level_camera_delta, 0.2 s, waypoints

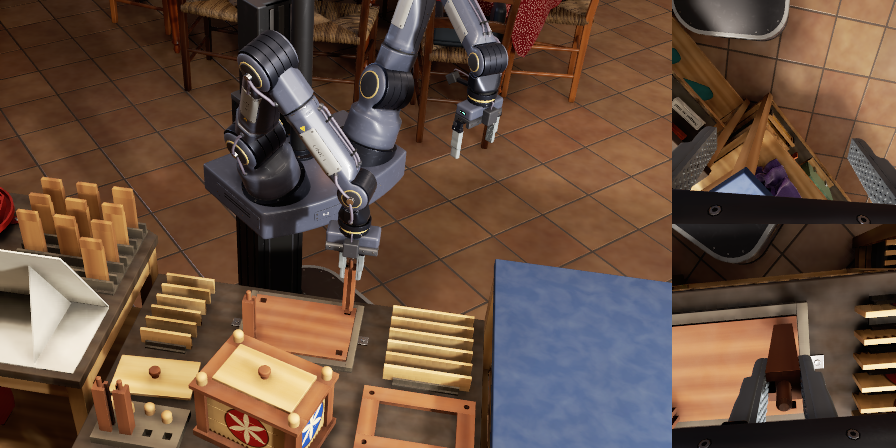R 84 1209 1370, -1 100 -1, 99 0 -16, 23. L 373 1069 1685, 0 100 0, 77 0 64, 110. Base. Camera 1350, 3 62 79, 100 -4 0

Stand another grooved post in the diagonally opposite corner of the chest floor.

R500503500499500499477 L500500500500500500500 B500500500
